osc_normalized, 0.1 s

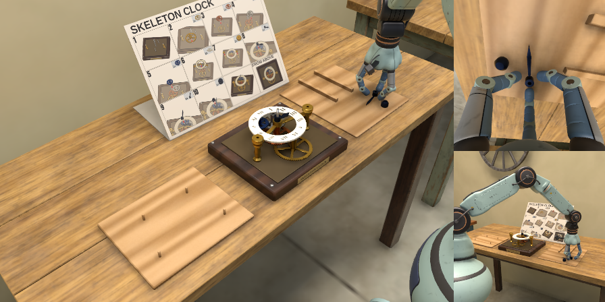R 313 -501 20, 1 0 -100, 82 -57 1, 31, tips 0 -24 146, 20 11 146, -20 12 146. Base. Camera 60 620 758, 42 -62 -66, -84 -54 -3

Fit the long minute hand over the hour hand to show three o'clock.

[0.000, 0.000, 0.000, 0.000, 0.000, 0.000, 0.67, 0.000, 0.000, 0.000, 0.000, 0.000, 0.000, 0.000, 0.000, 0.000, 0.000, 0.000, 0.000]
